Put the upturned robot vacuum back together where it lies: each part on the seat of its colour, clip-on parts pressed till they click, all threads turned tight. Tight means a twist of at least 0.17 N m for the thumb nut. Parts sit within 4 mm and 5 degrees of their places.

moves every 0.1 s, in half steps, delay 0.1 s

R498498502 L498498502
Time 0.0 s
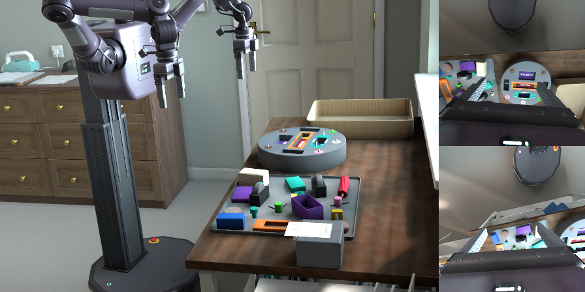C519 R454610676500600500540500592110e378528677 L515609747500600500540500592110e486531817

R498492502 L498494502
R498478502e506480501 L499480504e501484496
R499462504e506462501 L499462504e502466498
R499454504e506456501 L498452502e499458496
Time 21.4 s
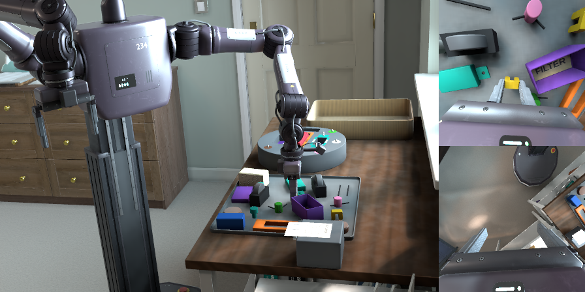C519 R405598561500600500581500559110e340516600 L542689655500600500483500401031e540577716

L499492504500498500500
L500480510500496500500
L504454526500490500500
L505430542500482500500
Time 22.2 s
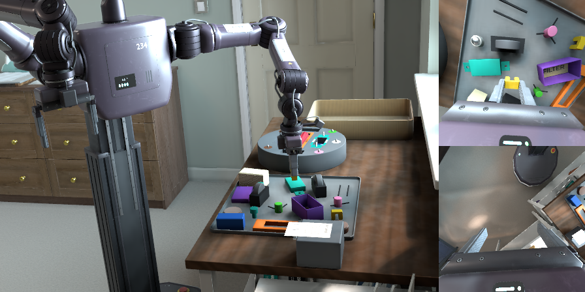C519 R405598561500600500581500559110e340516600 L544671668500600499503499400031e535571735

L511488578502464502500
L511496578500464502500
L509500580500464500500
L511500579500464500500
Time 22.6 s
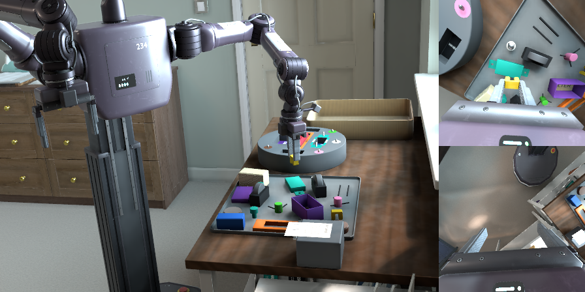C519 R405598561500600500581500559110e340516599 L547667687500600500534500406031e524569754

L511498578500464500500e453502549
L511498578502464500500e455506547
L511498578502464500500
L511500579500464500500
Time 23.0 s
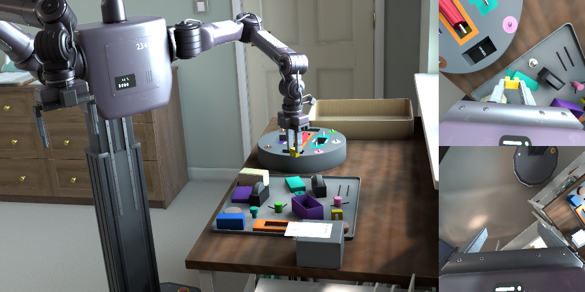C519 R405598562500600500581500559110e340516600 L549667703500600500556500417031e517570762

L509500580500464500500
L509498578500464500500
L511498578502466498500
L510498576502466498500
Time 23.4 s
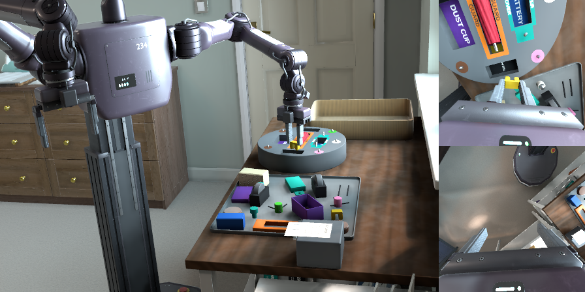C519 R405598561500600500581500559110e340516599 L552667722500600500579500439031e504568772

L509498568500468500500e467504517
L506498558500472500500
L505500542500482500500
L503504524500490500500
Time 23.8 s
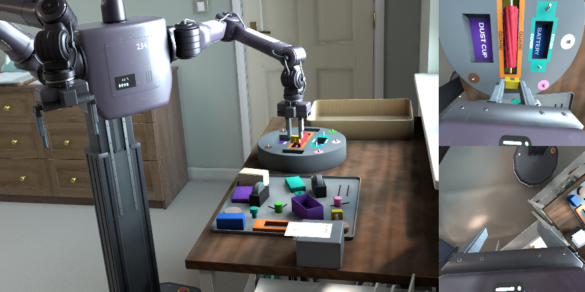C519 R405598562500600500581500559110e340516599 L554667735500600500590500457031e499569775

L500508510
L497508503
L496506501
hold
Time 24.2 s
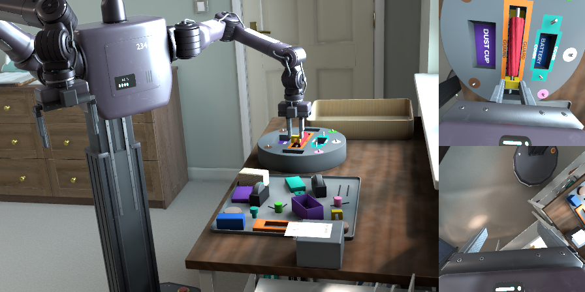C519 R405598561500600500581500559110e340516599 L554669739500600500592500461031e498569775

hold
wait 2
L498498498
L497498497
hold
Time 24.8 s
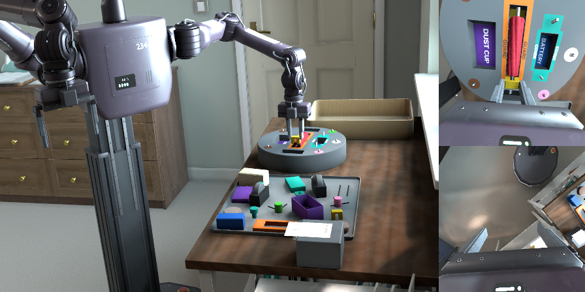C519 R405598561500600500581500559110e340516599 L554670739500600500592500461031e498569775

hold
hold
L498504500
L498510500500498500500
L498512500
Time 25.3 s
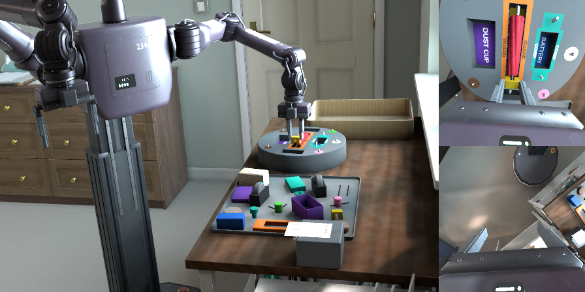C519 R405598561500600500581500559110e340516599 L554671738500600500592500461031e499569775

L498512500
L498512500
L496512501
L496514501
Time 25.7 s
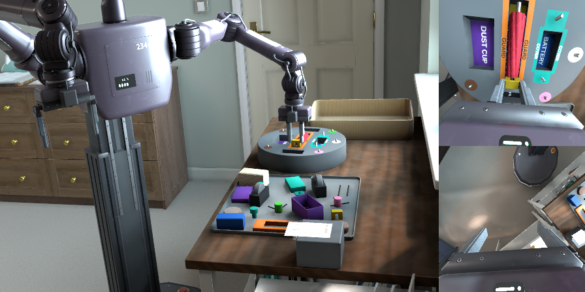C519 R405598561500600500581500559110e340516599 L554673738500600500592500462031e500569774

L498514500
L498510500
L498506500
hold
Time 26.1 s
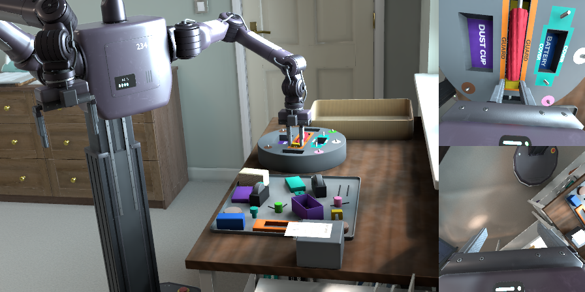C519 R405598561500600500581500559110e340516599 L554677738500600500593500462031e501569773

hold
hold
L498500500500500500510
Le498508500
hold
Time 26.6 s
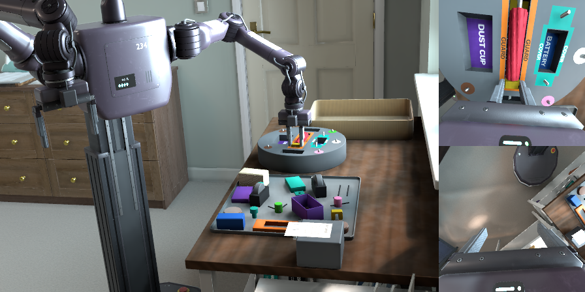C519 R405598561500600500581500559110e340516599 L554677738500600500593500462031e501570774

hold
hold
L498500500
L498496500
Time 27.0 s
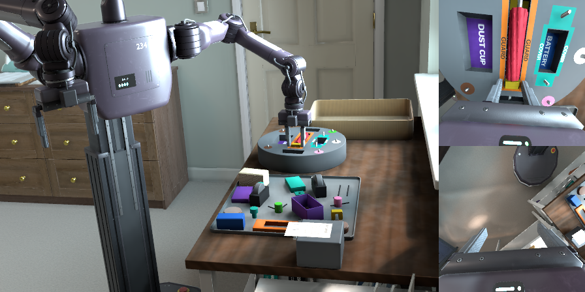C519 R405598561500600500581500559110e340516599 L554677738500600500593500462041e501570774

L498488500
L498478498
L497466488
L498462474500498500497
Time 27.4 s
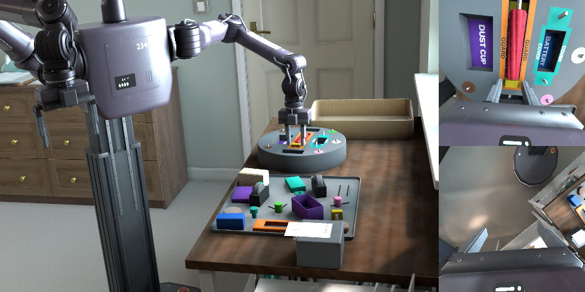C519 R405598561500600500581500559110e340516599 L554675738500600500592500462041e500570774

L504474450500496500500
L507490427500496500500
L511498410500494500500e557508463
L511498399500492500500e564510453
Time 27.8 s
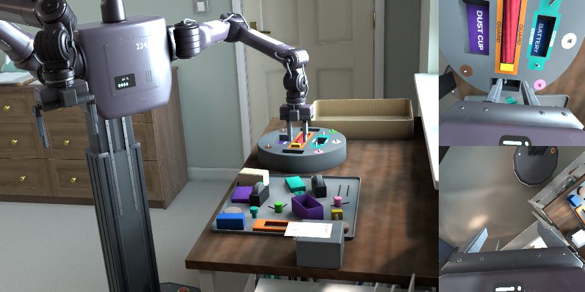C519 R405598562500600500581500559110e340516599 L555669728500600500593500464039e505569771

L508498396500494500500e568506444
L508496396500494500500
L509498398500492500500
L511498397500492500500
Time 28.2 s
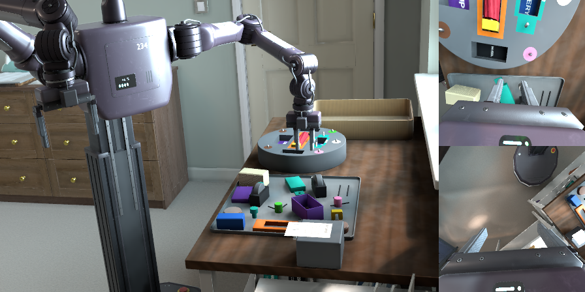C519 R405598561500600500581500559110e340516600 L559669702500600500595500470038e523570755

L511498397500494500500
L511498397500494498500
L509498398498492498500e546492410
L509496398498492500500e541490405
